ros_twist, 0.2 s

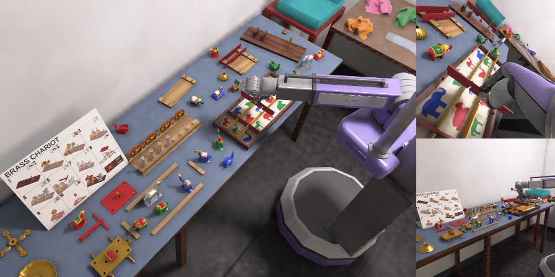R 491 338 108, -1 1 -100, 28 -96 -1, 0, tips 15 41 121, 23 54 121, 7 53 123, -8 29 71, -16 30 62. Base. Camera -293 1215 1405, 46 -35 -82, -55 -84 5

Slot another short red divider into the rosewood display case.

twist: {linear: {x: 0.002, y: 0.000, z: -0.087}, angular: {x: 0.00, y: 0.00, z: 0.00}}
gripper: {position: 0.000}
thumb: {thumb_x: 0.000, thumb_y: 0.000, thumb_z: 0.000}
index: {index_x: 0.000, index_y: 0.000, index_z: 0.000}
middle: {middle_x: 0.000, middle_y: 0.000, middle_z: 0.000}
ring: {ring_x: 0.000, ring_y: 0.000, ring_z: 0.000}
little: {little_x: 0.000, little_y: 0.000, little_z: 0.000}
cmd_vel: {linear: {x: 0.000, y: 0.000}, angular: {z: 0.00}}
